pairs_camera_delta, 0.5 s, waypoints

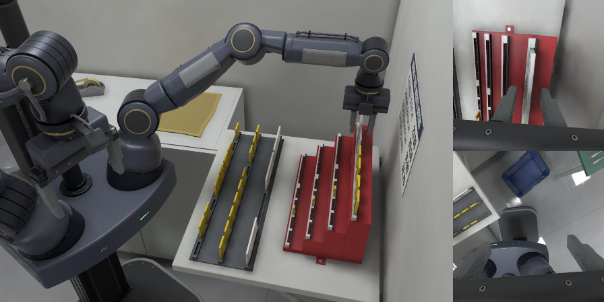R -222 57 713, 5 75 66, -63 54 -56, 110. L 364 -61 1203, 6 75 66, 97 12 -22, 34. Base. Camera 978, -6 -75 -66

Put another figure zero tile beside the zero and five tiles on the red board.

R: position x=-1 y=+0 z=+0 rotation rx=+0.0 ry=+0.1 rz=-0.1 | L: position x=-52 y=-63 z=-8 rotation rx=-0.1 ry=+0.2 rz=+0.1 | base forward=+0 left=+0 turn_left=+0.0
